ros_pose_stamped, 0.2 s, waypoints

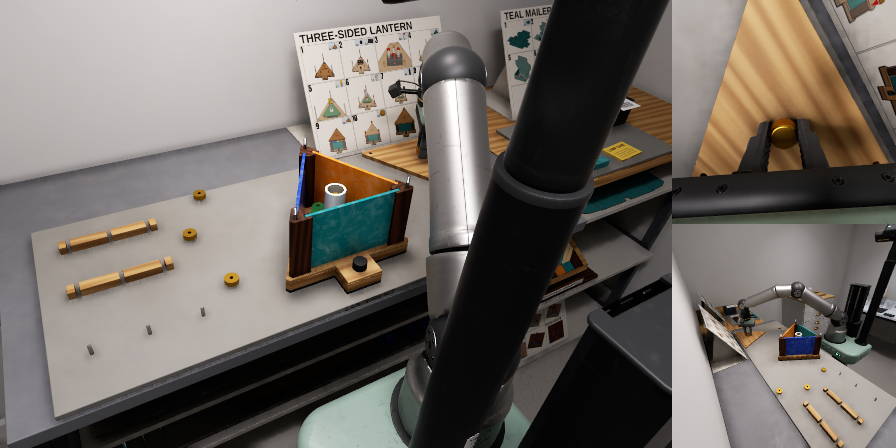R 602 -357 41, 0 0 -100, 87 -50 0, 27. Base. Camera -210 366 660, 66 -40 -63, -48 -88 6
pose: {position: {x: 0.6021, y: -0.3568, z: 0.0406}, orientation: {x: -0.866, y: -0.501, z: -0.002, w: 0.001}}
gripper: {position: 0.0268}
base: {forward: 0.0000, left: 0.0000, turn_left: 0.000}

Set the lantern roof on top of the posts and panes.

pose: {position: {x: 0.5991, y: -0.3527, z: 0.0636}, orientation: {x: -0.854, y: -0.520, z: -0.002, w: 0.001}}
gripper: {position: 0.0176}
base: {forward: 0.0000, left: 0.0001, turn_left: 0.000}
